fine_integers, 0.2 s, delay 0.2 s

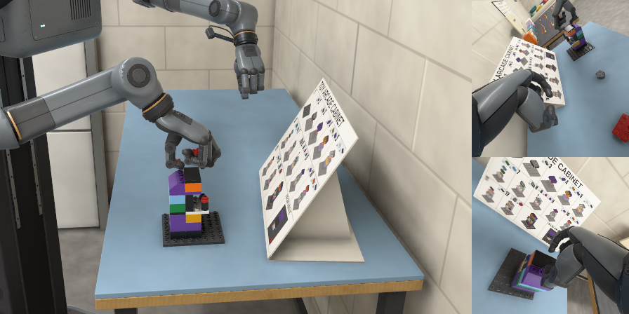R 468 -66 151, 1 1 -100, 93 36 1, 16, tips 18 23 108, 26 68 109, 6 43 74, -13 40 67. L 417 330 191, 0 1 -100, -64 77 0, 7, tips 17 -30 107, 25 -63 108, 6 -44 75, -13 -40 67. Base. Camera 954 -977 617, -36 85 -39, 92 40 2
46825,-6576,15067,17827,25853,118,1609,1766,2321,10797,2591,6829,10917,560,4333,7441,-1310,4016,6665,41739,32988,19146,-10619,29485,103,734,1744,-2968,10731,2541,-6286,10844,560,-4417,7468,-1309,-4016,6689,0,0,0

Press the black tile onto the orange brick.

46826,-6564,14858,17830,25855,119,878,1756,2724,10803,2560,6002,10918,560,4334,7454,-1313,4015,6724,41717,32998,19138,-10619,29486,102,736,1742,-3013,10728,2524,-6210,10869,560,-4418,7478,-1321,-4032,6654,9,0,7
